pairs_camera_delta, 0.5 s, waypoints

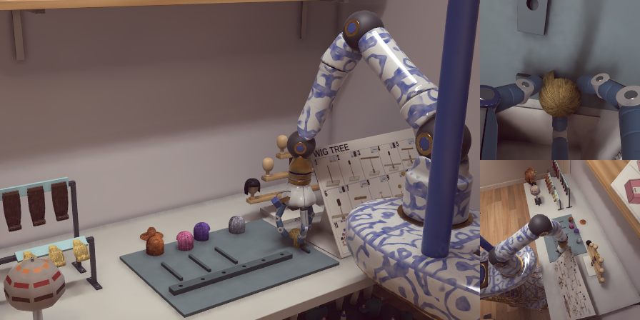R 154 200 1697, -2 95 30, -26 -30 92, 41, tips 0 -29 147, 25 14 147, -25 14 147. Base. Camera 747, 1 -95 -30

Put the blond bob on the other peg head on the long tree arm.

position x=+0 y=-33 z=-11 rotation rx=+0.0 ry=+0.6 rz=+0.5 grip=-15 thumb thumb_x=+0 thumb_y=+5 thumb_z=-1 index index_x=-7 index_y=-4 index_z=-2 middle middle_x=+7 middle_y=-4 middle_z=-2 | base forward=+0 left=+0 turn_left=+0.0
